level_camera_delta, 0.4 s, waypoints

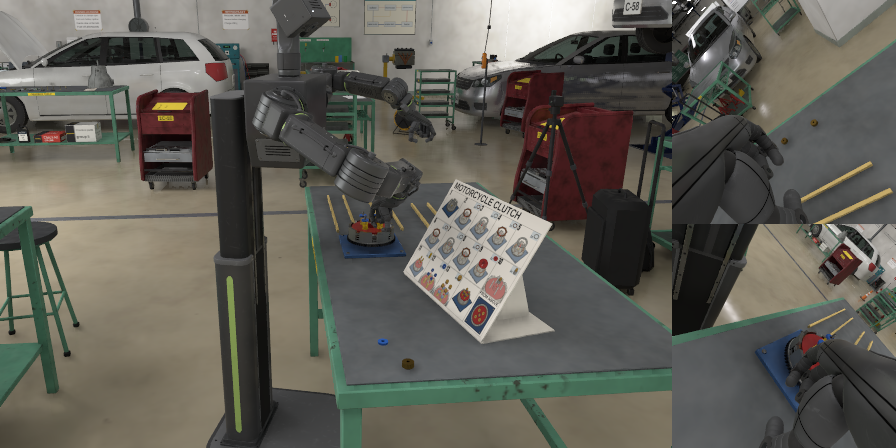R 121 532 1571, -3 100 -3, -43 1 90, 20, tips 14 17 91, 14 62 92, 5 37 62, -8 34 55, -18 33 50. L 291 366 2009, 0 100 0, -97 0 -25, 16, tips 14 -19 91, 14 -59 91, 5 -37 62, -8 -33 56, -18 -33 50. Base. Camera 1504, 0 31 95, 100 0 0

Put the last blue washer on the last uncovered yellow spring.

R491526331500536499499t500500500i500500500m500500499r500500500l501500499 L500500500500500500499t500500500i500500500m500500500r500500500l500500499 B500500500
